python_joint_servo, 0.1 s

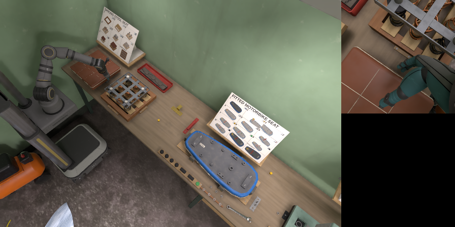R joints -38 50 -65 104 70 63 47, 518 -23 129, 29 72 -63, -3 -65 -76, 78, tips 13 -6 104, 18 85 106, 3 85 105. Torso joints 556. Base. Camera -92 -1107 1515, 42 28 -86, 64 -76 7
arm.servo_j([-0.659, 0.874, -1.135, 1.821, 1.230, 1.095, 0.815])
arm.gripper.move(0.078)
arm.move_thumb(0.013, -0.006, 0.104)
arm.move_index(0.018, 0.085, 0.106)
arm.move_middle(0.003, 0.085, 0.105)
torso.move(0.556)
base.move(0.000, 0.000, 0.000)

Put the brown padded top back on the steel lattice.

arm.servo_j([-0.528, 0.920, -1.011, 1.812, 1.349, 1.110, 0.706])
arm.move_middle(0.003, 0.084, 0.105)
